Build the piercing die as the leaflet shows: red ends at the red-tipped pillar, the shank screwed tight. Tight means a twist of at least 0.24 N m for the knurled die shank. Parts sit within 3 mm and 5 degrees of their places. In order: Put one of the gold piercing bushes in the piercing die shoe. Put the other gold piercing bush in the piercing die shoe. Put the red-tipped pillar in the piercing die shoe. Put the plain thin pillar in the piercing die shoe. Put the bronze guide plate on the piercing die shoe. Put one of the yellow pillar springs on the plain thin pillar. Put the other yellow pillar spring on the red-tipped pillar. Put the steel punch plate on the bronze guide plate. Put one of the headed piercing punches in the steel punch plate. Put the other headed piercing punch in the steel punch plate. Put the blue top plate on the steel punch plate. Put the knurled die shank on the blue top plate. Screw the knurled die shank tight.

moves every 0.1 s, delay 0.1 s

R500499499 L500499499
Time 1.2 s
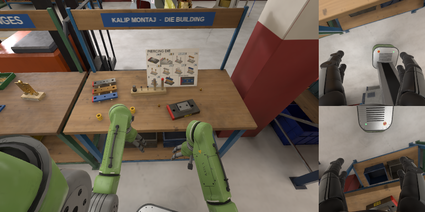C549 R536674312500600500403500525126t518426647i518574647m482574647r482426647e550627238 L463674332500600500597500475126t518574647i518426647m482426647r482574647e457630257

hold
Re500499500 Le500506501
hold
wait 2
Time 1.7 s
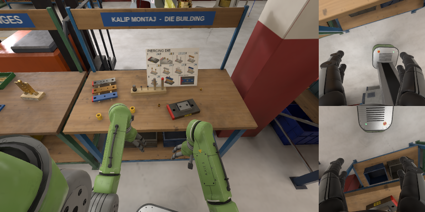C549 R536673312500600500403500525126t518426647i518574647m482574647r482426647e550626238 L463673332500600500597500475126t518574647i518426647m482426647r482574647e457630257

hold
hold
B505500502
B513500506
B522499511
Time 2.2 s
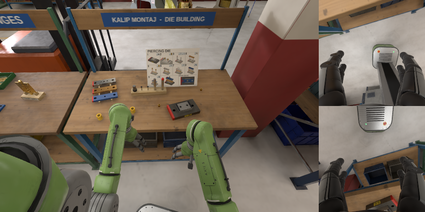C549 R536673313500600500403500525126t518426647i518574647m482574647r482426647e550626239 L463673332500600500597500475126t518574647i518426647m482426647r482574647e457630258

R501502503 B530499515
B538499519
B545499522
B551499525
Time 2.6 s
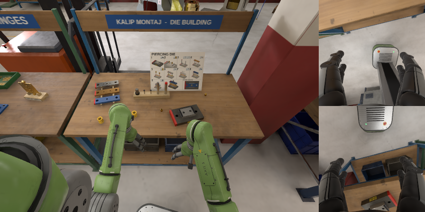C549 R536673313500600500403500525126t518426647i518574647m482574647r482426647e550626237 L463673332500600500597500475126t518574647i518426647m482426647r482574647e456630257

B555499527
B558499528
B560499529
B560499529
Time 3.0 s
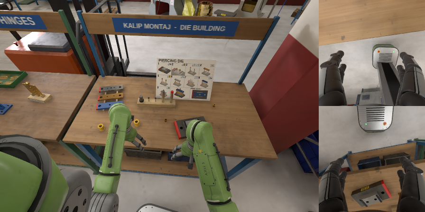C549 R536673313500600500403500525126t518426647i518574647m482574647r482426647e549626235 L463673332500600500597500475126t518574647i518426647m482426647r482574647e456630255

B559499529
B557499528
B553499526
B548499523
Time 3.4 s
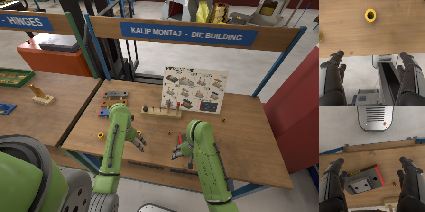C549 R536673312500600500403500525126t518426647i518574647m482574647r482426647e549626234 L463673331500600500597500475126t518574647i518426647m482426647r482574647e456630255

B542499520
B535499517
B527499514
B519499510
